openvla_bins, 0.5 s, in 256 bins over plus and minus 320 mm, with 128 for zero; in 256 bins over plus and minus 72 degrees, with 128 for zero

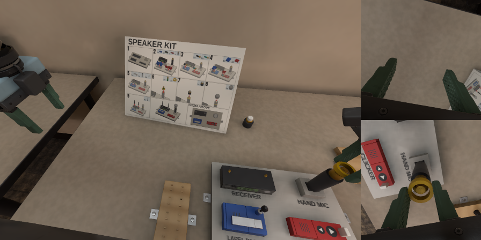R 363 104 333, 0 66 75, 14 -74 66, 34. L -319 -11 368, 0 66 75, 13 -74 66, 69. Base. Camera 481, 0 -66 -75

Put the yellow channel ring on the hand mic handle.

128 131 131 128 128 128 0 128 128 128 128 128 128 160 128 128 128
